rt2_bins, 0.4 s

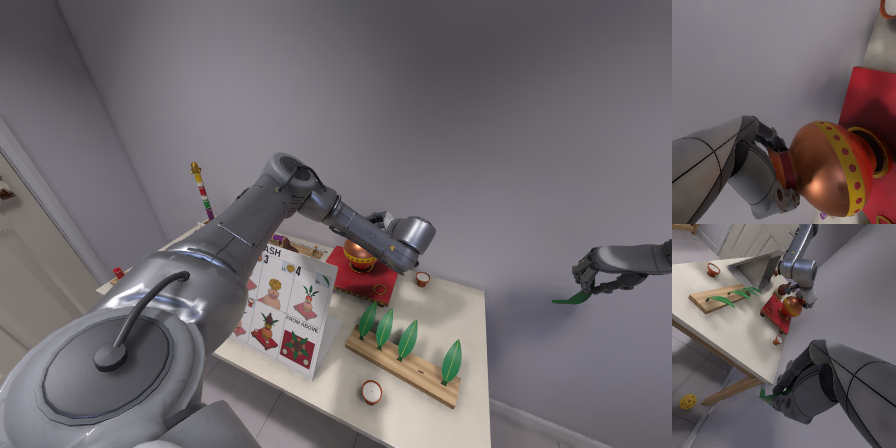R 820 -157 949, 25 3 -97, -9 100 1, 0, tips 17 43 134, 25 56 134, 6 59 134, -11 55 132. L 719 404 912, -20 82 -53, -97 -25 -2, 51, tips 14 -20 134, 25 -86 135, 8 -88 136, -11 -80 132. Base. Head 38 34. Camera 128 56 1410, 65 51 -56, 62 -79 0

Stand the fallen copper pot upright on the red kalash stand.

0 128 128 128 128 128 128 255 128 128 128 128 128 128 128 128 128 128 128 128 128 127 122 135 127 128 166 128 128 128 128 128 128 128 128 128 128 127 128 128 128 128 128 128
